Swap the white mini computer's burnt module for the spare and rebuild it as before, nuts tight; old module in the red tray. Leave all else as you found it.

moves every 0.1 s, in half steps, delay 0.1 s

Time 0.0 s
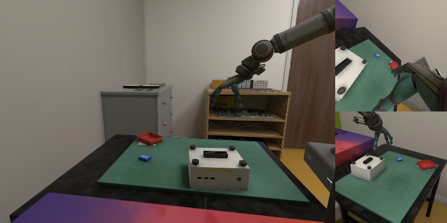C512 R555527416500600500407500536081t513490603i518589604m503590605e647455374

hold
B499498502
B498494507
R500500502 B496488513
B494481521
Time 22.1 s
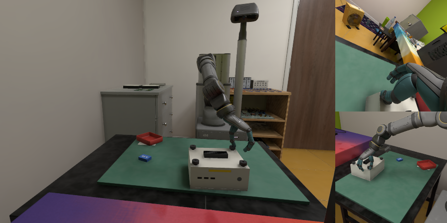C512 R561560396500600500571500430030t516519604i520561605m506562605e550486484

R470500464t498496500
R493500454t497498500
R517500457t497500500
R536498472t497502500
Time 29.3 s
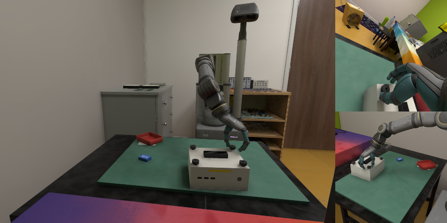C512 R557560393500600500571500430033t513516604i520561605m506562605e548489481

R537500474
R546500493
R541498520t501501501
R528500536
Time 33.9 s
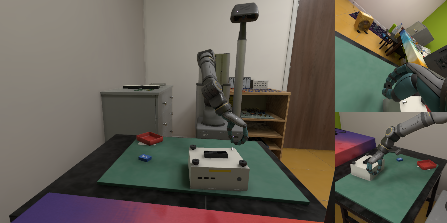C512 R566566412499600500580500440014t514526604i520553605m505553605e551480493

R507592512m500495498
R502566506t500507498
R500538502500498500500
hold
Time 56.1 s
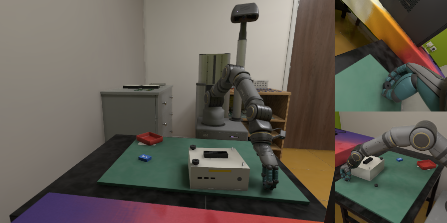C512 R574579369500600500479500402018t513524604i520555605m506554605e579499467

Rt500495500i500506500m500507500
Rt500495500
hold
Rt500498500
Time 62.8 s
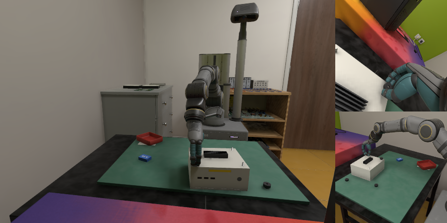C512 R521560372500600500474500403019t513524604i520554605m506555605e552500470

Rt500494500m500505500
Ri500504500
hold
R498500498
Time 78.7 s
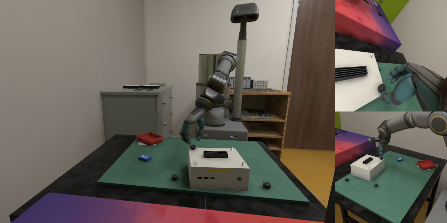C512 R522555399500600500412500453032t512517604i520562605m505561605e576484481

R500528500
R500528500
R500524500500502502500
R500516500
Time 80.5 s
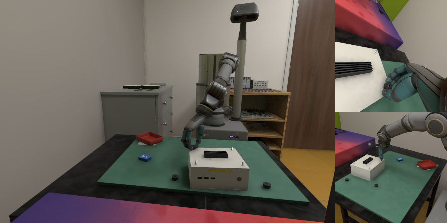C512 R523561399500600500412500453013t513526604i520551605m505553605e577485479

R498500502500452500500t503530486i498486495m500485493
R498500502500426498500
R498500500500412498500
R500500500498408498500
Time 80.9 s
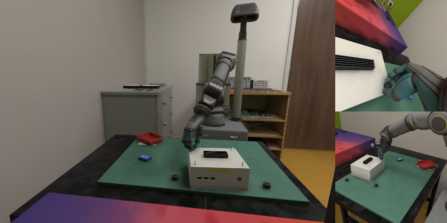C512 R523561399500600501426500433011t513527604i522551605m507552604e570482484

R500498498498416500500
R500498498498438500500t504527487i496489495m497487494
Rt505526489i496490496
R498498498t505525489m498488495
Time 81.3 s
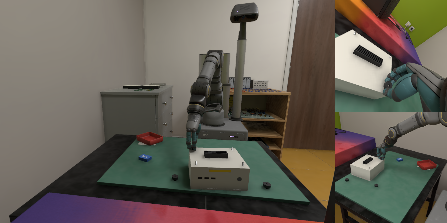C512 R523561399500600500459500409011t512527604i521550604m505552604e559480489

hold
Rt504526488i498489496
hold
Rt502520492i498491497m501492496
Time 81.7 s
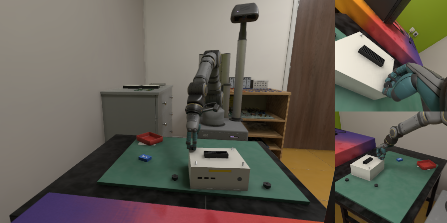C512 R523561399500600500463500407011t513527604i521551605m504551604e558480489

Rt501507498i499497499m500497499
R498498498t500499500i499500500m500501500
Rt500499500i500501500
Rt500499500i500502500m500502500
Rt500499500i500503500m500502500
R500498500t500495500i500506500m500506500
Rt500492499i500508500m501508500
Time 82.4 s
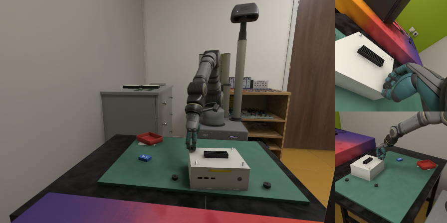C512 R522561399500600500463500407018t513523604i521554605m504554605e558480489

Rt500493500
Rt500497500
hold
Rm501501500
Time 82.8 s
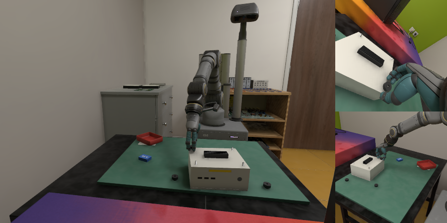C512 R522561399500600500463500407032t513517604i521562605m505561605e558480489

R498500498
R498500494i499500500
R493500490
R479500487
R465500486
R461500476
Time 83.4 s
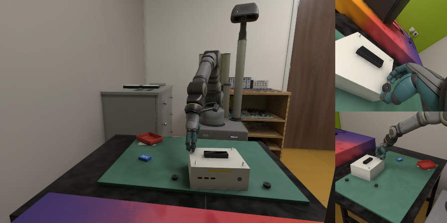C512 R521561397500600500463500407032t513517604i520562605m505562605e557481487

R468498464
R489498455t500502500
R511500453t500503500
R532500468t501503500
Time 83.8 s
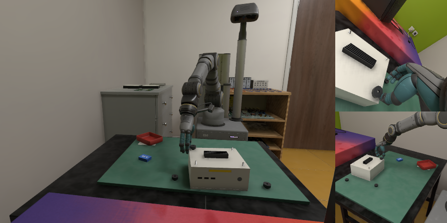C512 R517560392500600500463500407034t511515604i520562605m505562605e554485483

R543500487
R543500513t503501500
R534500532t503499500
R511500543t502497500
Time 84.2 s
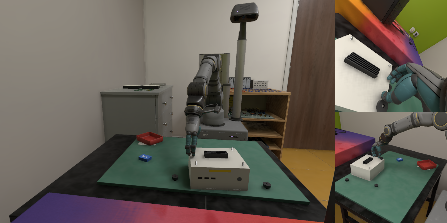C512 R523560390500600500463500407028t513521604i520562605m505562605e558484484

R489500545t500496501
R466498532t499496501
R455498515
R453498489t496499500
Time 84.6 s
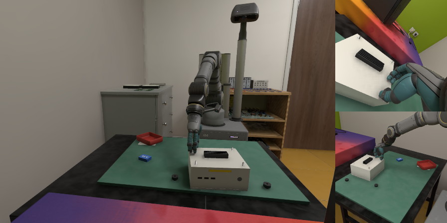C512 R522560396500600500463500407034t516515605i520562605m505562605e557482487

R464500468
R487500455t497503499
R511500453t499504499
R532498468
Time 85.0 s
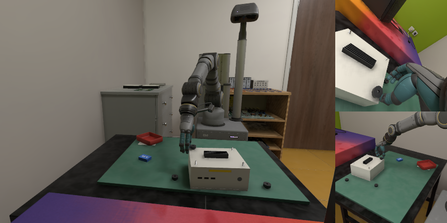C512 R517560392500600500463500407034t510515604i520562605m505562605e554485483

R545500487t502502500
R545500513
R534500532t503499501
R511500545t503497501
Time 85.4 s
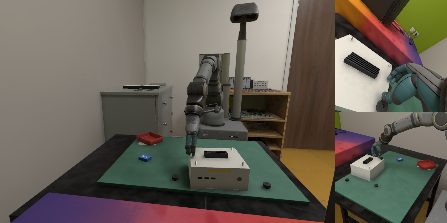C512 R523560390500600500463500407028t512521604i520562605m505562605e558484483

R487498547t501495501
R466498532
R455500513t498496500
R455500487t497499500
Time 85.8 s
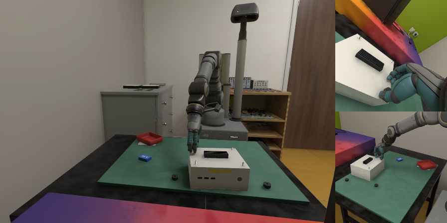C512 R522560396500600500463500407034t515515605i520562605m505562605e557481487

R464500468
R487498457t497503499
R511498455t499504499
R532498468t500505499
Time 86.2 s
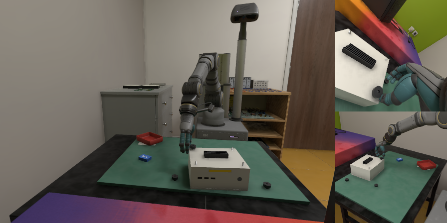C512 R517560392500600500463500407035t511514604i520562605m505562605e555485483

R545500485t502504500
R545500511t503502500
R534500532t504499501
R511500545t503497501
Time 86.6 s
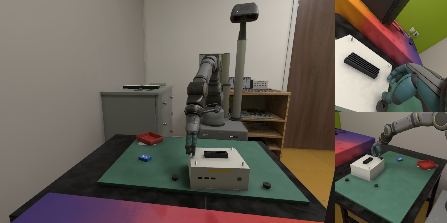C512 R523560390500600500463500407028t512521604i520562605m505562605e558484484

R491500547t502496501
R482500535
Rt498496500
Rt497498500
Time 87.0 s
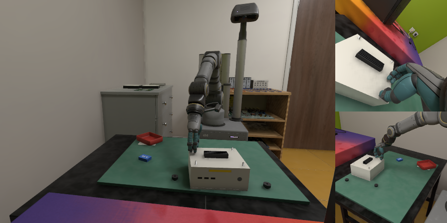C512 R522560397500600500463500407032t516517605i520562605m505562605e558481488

Rt496499500
Rt498501500
R500498500
hold
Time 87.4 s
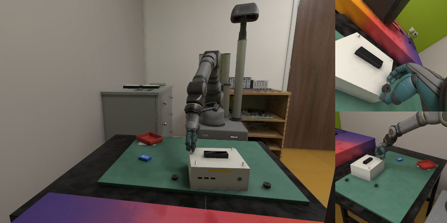C512 R522560397500600500463500407033t512516605i520562605m505562605e558481488

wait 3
R482500497
R465500492
R459500480
R468500466
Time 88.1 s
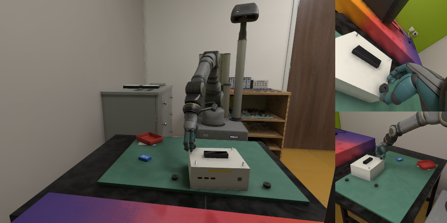C512 R518560396500600500463500407034t512515605i520562605m505562605e556482487

R489500457t500503499
R513500455
R532498468
R545498487t502501500
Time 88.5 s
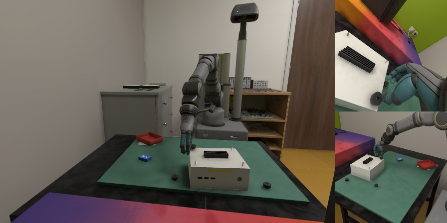C512 R518560390500600500463500407031t511518604i520562605m505562605e555485482

R543498511t503500500
R534500532t503498501
R511500543
R487500547t501497501
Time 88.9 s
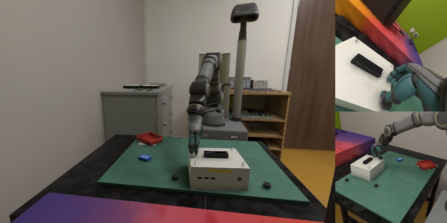C512 R524560393500600500463500407030t514519604i520562605m505562605e559483485

R466498532t499497500
R455500513500500500500t498498500
R455498487
R466500468t498502500
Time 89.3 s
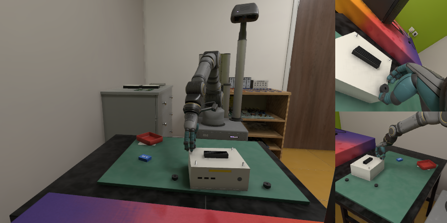C512 R518560396500600500463500407035t513514605i520562605m505562605e556482487

R489500457t499503500
R511500455t500503500
R532500468
R543500487t501501500
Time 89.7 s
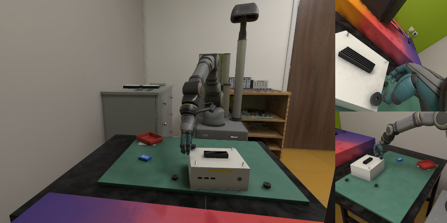C512 R518560390500600500463500407031t511518604i520562605m505562605e555485482

R543500513
R532500532t501499500
R509500544
R489498545t500498500
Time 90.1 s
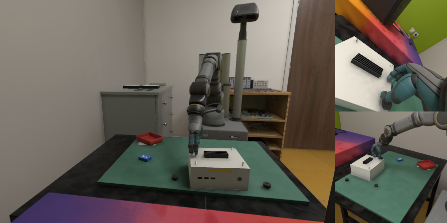C512 R524560393500600500463500407030t514519604i520562605m505562605e559483485

R482498533
Rt498499500
hold
Rt498501500
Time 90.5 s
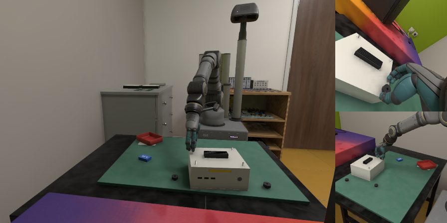C512 R522560397500600500463500407033t513516605i520562605m505562605e558481488

hold
hold
hold
Rt500501500
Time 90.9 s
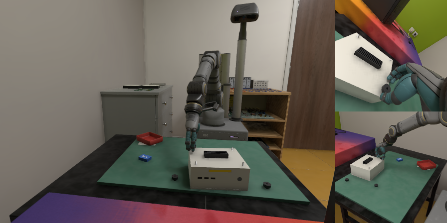C512 R522560397500600500463500407033t512516605i520562605m505562605e558481488

R500500502t501501500i500498500m500497500
R502502508i500492500m500492500
R505502512t501503499i501500500m500500501
R505502512t501509499i500499500m500499500
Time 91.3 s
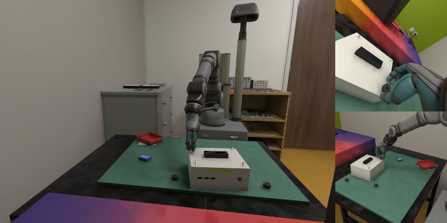C512 R522560398500600500463500407027t512517604i520557605m505557605e558481488

Rt501513498i500497499m500498499
Rt500500501i500498500m500497500
Ri500496500m500496500
Rm500496501
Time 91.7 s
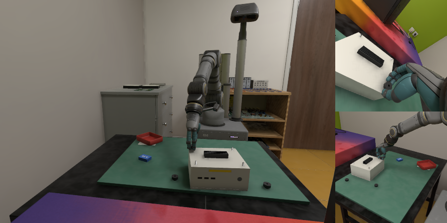C512 R523560399500600500463500407021t513522605i520556605m505555605e558480489

Rt500498500i500496500
Rt500506499i500499500m500499499
Rt501511497i500498499m500497498
Rt501514497i499497499m500496498
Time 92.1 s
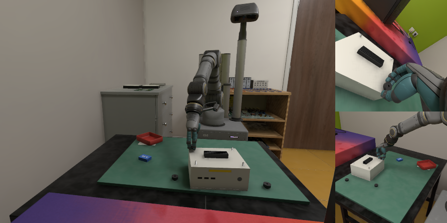C512 R523560399500600500463500407016t513524604i520553605m505553605e558480489

R500498500t501510497
R500496498t500509498i499497499m500495498
R500494498
R500492498t500508498i500496499
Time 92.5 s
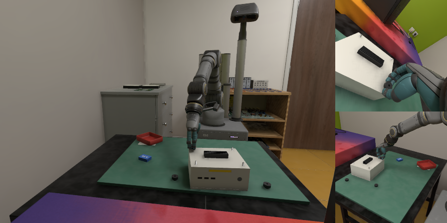C512 R523560399500600500463500407015t513525604i519552604m506553605e558480489

R500490500
hold
hold
hold
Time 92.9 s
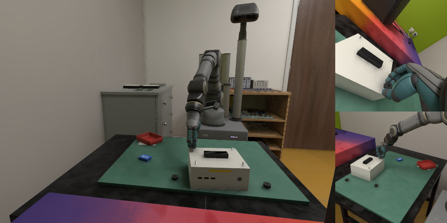C512 R523559399500600500463500407014t513525604i520552605m506553605e559480489

hold
R498488500
R494476498
R476462495500496500500
R453458493500492500500
R421472487500490500500
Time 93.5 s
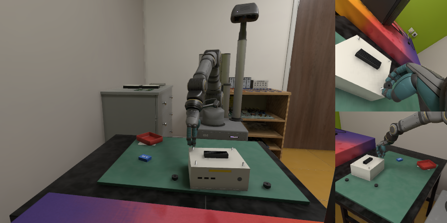C512 R521555398500600500463500407014t513525604i520552605m506553605e558480490

R397494484500488500500
R387528483500486500500
R391558482498484500500
R411588487498484500500
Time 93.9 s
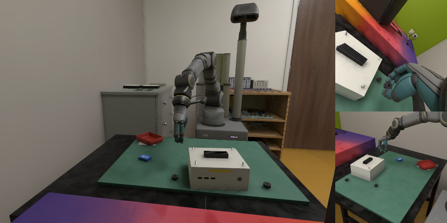C512 R507555396500600500470500405014t513525604i520552605m506553605e547486486

R433608490498484500500
R458610495500486500500
R476602497500490500500
R490578499
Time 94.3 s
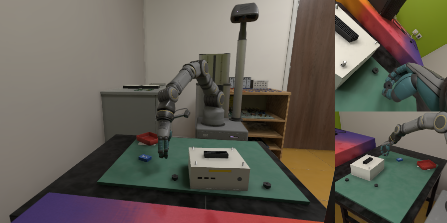C512 R496570394500600500478500403014t513525604i520552605m506553605e537496482

R496554500
R500530500
R500514500
hold
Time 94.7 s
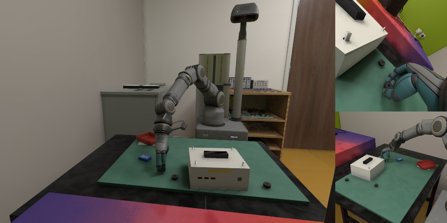C512 R495579394500600500479500402014t513525604i520552605m506553605e535499481

hold
hold
R500500500t500504499i500499500m500498499
Rt500501500i500499500m500499500
Rt500499500i500501500m500501500
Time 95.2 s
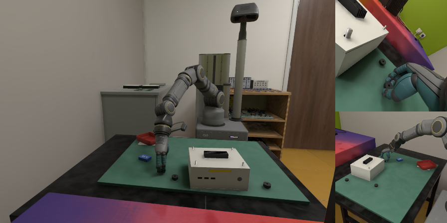C512 R495579394500600500479500402015t513525604i520553605m506553605e535499481

R500502500t500498500i500502500m500502500
Rt500498500i500503500m500502500
Rt500497500i500503500m500503500
Rt500493500i500505500m500506500
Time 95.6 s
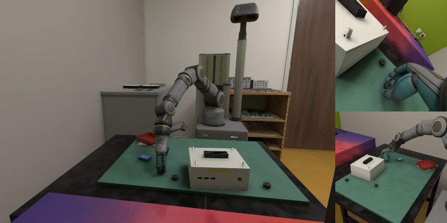C512 R495579394500600500479500402019t513524604i520555605m506555605e535499481

R500500500t500492500i500505500
Rt500492500
R500498500t500493501i500504501m499503501
R500486500t500494501i500505501m499504501
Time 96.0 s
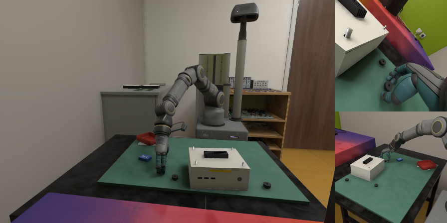C512 R495579394500600500479500402031t513516604i520559605m506560605e535499481

R502468500500498500500t500499500m499504500
R508436498t500502500m500502500
R522406495500494500500t500503500i500500499
R545392487500492500500i500499500m500499500
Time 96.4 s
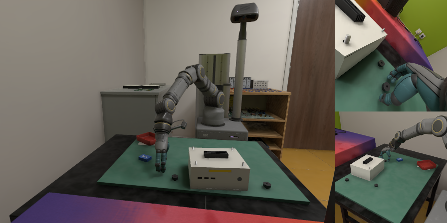C512 R496574394500600500480500402037t513514604i520564606m505564605e537496482

R573390482500490500500m500499500
R599408476500490500500
R619426473500490500500
R632448468500490500500
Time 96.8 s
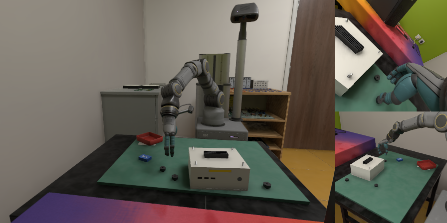C512 R507558391500600500485500401035t513516605i520563606m505563605e545489484

R638464466500490500500
R638478466500490500500
R628492470500490500500
R599506476
